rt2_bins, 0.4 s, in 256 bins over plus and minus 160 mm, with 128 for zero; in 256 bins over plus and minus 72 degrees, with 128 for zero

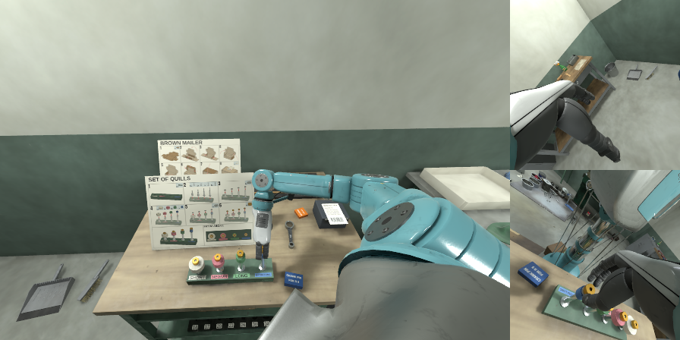R 307 -326 976, 0 1 -100, -56 83 1, 25, tips 15 27 124, 24 67 126, 7 66 125. L 330 461 1231, 1 0 -100, -87 -50 -1, 96, tips 15 12 123, 21 -106 124, 4 -106 125. Base. Head -46 36. Camera 87 -63 1541, 56 -58 -59, -72 -70 0

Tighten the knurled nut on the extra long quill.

0 129 128 129 128 128 177 188 128 128 128 128 128 128 128 128 128 128 128 128 128 128 128 0 128 128 128 128 128 128 128 128 128 128 128 128 128 128
